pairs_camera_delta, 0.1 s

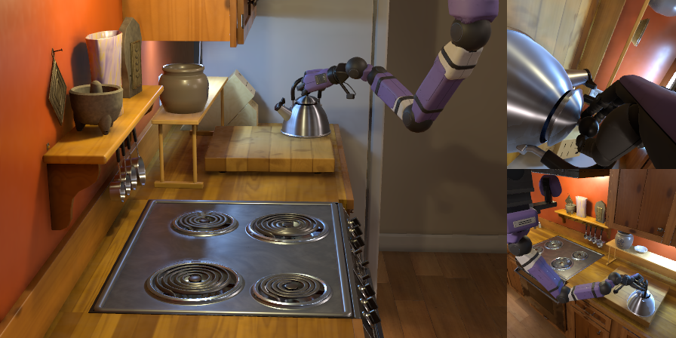R 192 -284 3032, -29 15 95, -93 17 -31, 19, tips 15 27 122, 24 61 122, 6 61 123, -8 28 65, -17 31 56. Base. Camera 809, 0 -96 -28

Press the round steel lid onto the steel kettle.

position x=-2 y=-2 z=+7 rotation rx=+0.1 ry=+0.0 rz=+0.0 grip=-15 thumb thumb_x=+2 thumb_y=+23 thumb_z=-8 index index_x=-2 index_y=-12 index_z=-4 middle middle_x=-1 middle_y=-11 middle_z=-5 ring ring_x=+0 ring_y=+0 ring_z=+0 little little_x=+1 little_y=+0 little_z=+1
